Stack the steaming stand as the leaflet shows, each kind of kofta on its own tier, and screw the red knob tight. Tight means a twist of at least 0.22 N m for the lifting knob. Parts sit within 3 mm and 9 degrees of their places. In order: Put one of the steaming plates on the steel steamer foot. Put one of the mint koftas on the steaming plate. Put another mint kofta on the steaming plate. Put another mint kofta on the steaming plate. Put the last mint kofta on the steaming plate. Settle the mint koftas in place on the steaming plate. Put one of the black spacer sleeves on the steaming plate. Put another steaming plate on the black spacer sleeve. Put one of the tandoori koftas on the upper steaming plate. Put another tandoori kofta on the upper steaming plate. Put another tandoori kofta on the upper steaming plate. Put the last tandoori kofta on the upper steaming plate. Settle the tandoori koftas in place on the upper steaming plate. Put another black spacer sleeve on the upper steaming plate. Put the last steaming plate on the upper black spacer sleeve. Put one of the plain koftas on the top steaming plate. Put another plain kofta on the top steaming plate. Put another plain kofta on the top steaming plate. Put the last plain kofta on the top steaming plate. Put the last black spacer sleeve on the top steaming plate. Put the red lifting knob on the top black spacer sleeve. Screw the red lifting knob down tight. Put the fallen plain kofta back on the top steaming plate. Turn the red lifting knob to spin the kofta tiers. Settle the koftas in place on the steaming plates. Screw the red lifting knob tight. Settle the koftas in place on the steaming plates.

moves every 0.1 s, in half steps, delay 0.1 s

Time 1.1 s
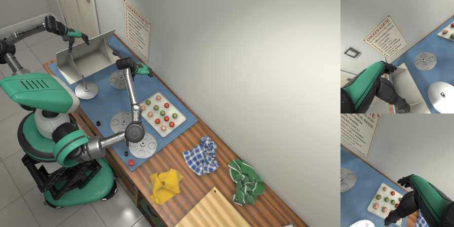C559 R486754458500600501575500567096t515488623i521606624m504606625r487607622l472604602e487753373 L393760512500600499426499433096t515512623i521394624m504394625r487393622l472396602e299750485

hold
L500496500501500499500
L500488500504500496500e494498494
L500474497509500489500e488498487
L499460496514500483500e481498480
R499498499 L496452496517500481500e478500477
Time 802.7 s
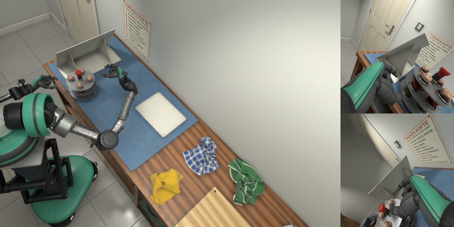C559 R435767477404521517517500598029t515516624i515577625m507543574r490541566l479539559e454765365 L353812477592535516517500402029t515483624i515422626m506457574r490459566l478461559e248792390

L511500497500504500500 B500499508
L510498496 B500499507
L506498497500502500500 B500499506
L507500499 B500500505
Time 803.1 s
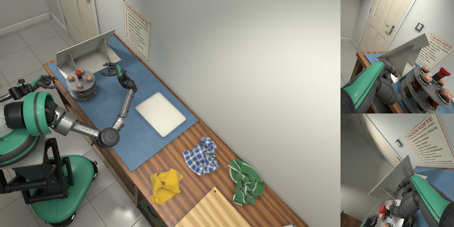C559 R433767480403521515515500599029t515516624i515577625m507543574r490541566l479539559e454765368 L353811477592535516517500402029t515483624i515422626m506457574r490459566l478461559e249791390

L506498500500502500500 B500500504
L504500499 B500499503
L503500500500502500500
B500500501
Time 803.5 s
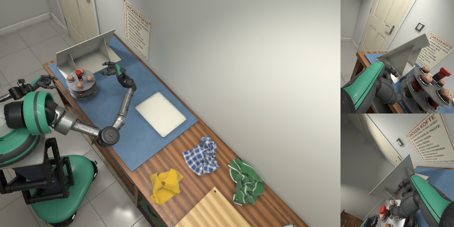C559 R432767481403521514514500599029t515516624i515577625m507543574r490541566l479539559e454765369 L352811477592535516517500402029t515483624i515422626m506457574r490459566l478461559e249791389

hold
hold
hold
hold
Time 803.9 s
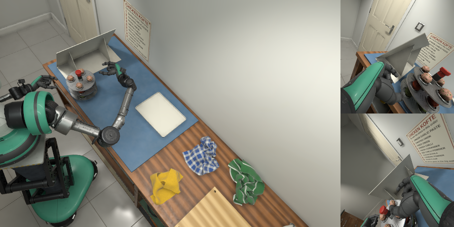C559 R431767481403521514514500599029t515516624i515577625m507543574r490541566l479539559e454765369 L353812477592535516517500401029t515483624i515422626m506457574r490459566l478461559e249791390

hold
R500502500 L500498500
R500504500e490526504
R500510500e483546508
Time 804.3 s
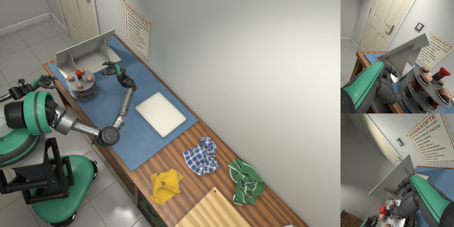C559 R431768481403521513514500599029t515516624i515577625m507543574r490541566l479539559e454765369 L353811477592535516517500401029t515483624i515422626m506457574r490459566l478461559e249791390

R500518500e479558509 Le494514506
R499522501e480556511 Le491518508
R499526501e481558512 L500496500e490522510
R500532500e481562512 Le490526513
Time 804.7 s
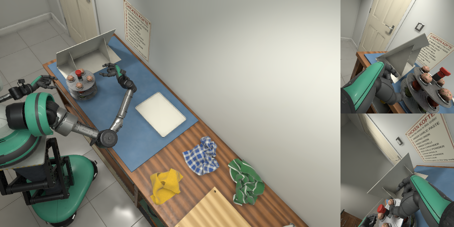C559 R431772481403521514514500599029t515516624i515577625m507543574r490541566l479539559e450775371 L353812477592535516517500401029t515483624i515422626m506457574r490459566l478461559e248793391

R500534500e481564512 Le488528514
R500538500e481566512 L501498499e488532517
R500540500e483566514 Le487534518
R500544500e483566514 Le488536520
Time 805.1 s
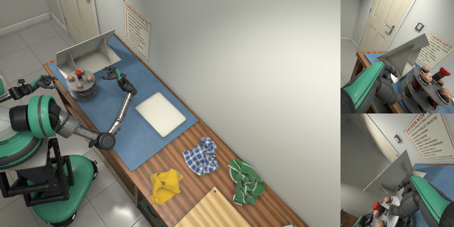C559 R431780481403521514514500599029t515516624i515577625m507543574r490541566l479539559e447788373 L353811477592535516517500402029t515483624i515422626m506457574r490459566l478461559e246799393

R500546500e483566514 L500496500e488536520
R500546500e483566514 L500498497e488536520
R500544500e483564514 Le490536521
R500544500e484562515 Le492538521
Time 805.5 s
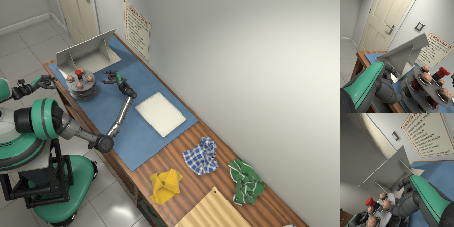C559 R431789481403521514514500599029t515516624i515577625m507543574r490541566l479539559e443802376 L353812477592535516517500402029t515483624i515422626m506457574r490459566l478461559e243806397

R500542500e486560514 Le494538523
R500542500e486558514 Le495538524
R500536500e488556514 L501500499e495538524
R500534500e488552514 Le497534523
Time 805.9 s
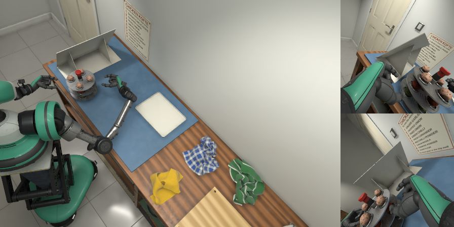C559 R432798481403521514514500599029t515516624i515577625m507543574r490541566l479539559e440814378 L353811477592535516517500402029t515483624i515422626m506457574r490459566l478461559e242814401

R500528500e488546514 Le497528520
R500524500e488538511 L500500500e498522516
R499520499e490532510 Le498518513
R499514499e490526510
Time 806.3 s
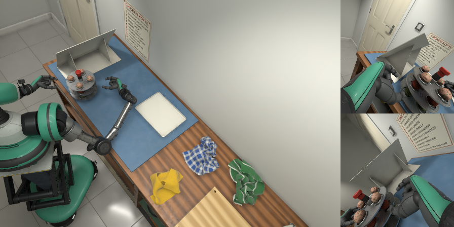C559 R431804481403521514514500599029t515516624i515577625m507543574r490541566l479539559e437823381 L352811477592535516517500402029t515483624i515422626m506457574r490459566l478461559e241820405

Re491520514
hold
R512514513499500501500 B500500500
R512510513 B500500500
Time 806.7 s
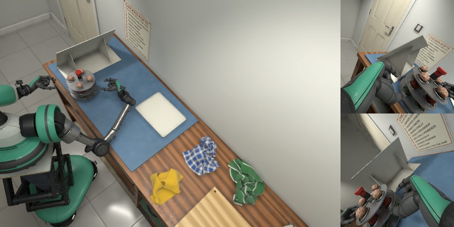C559 R430804479403521514514500599029t515516624i515577625m507543574r490541566l479539559e436827381 L351810475592534516517501401029t515483624i515422626m506457574r490459566l478461559e241821407

L511510512 B500500499
B500500499
R511504514 B499501499
R513508510499500501500
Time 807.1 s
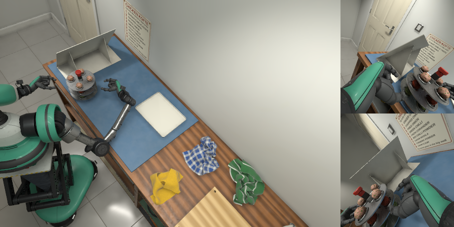C559 R430805479403521514514501599029t515516624i515577625m507543574r490541566l479539559e436827381 L351811476592534516517500402029t515483624i515422626m506457574r490459566l478461559e241822407

hold
hold
R511510509499500501500
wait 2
R510508504
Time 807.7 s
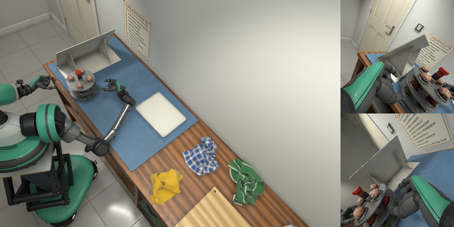C559 R430806479403521513514502599029t515516624i515577625m507543574r490541566l479539559e436827381 L351811476592535516517500402029t515483624i515422626m506457574r490459566l478461559e241822407

R503508500
R499508496
R497508491
hold
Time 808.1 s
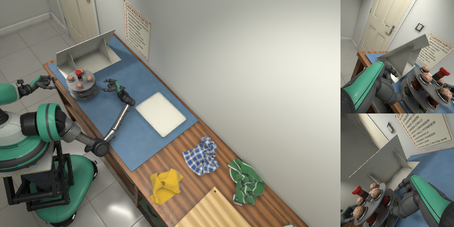C559 R429807479403521513514502599029t515516624i515577625m507543574r490541566l479539559e435827380 L351811477592535516517500402029t515483624i515422626m506457574r490459566l478461559e241822407

R499504493
hold
hold
hold
hold
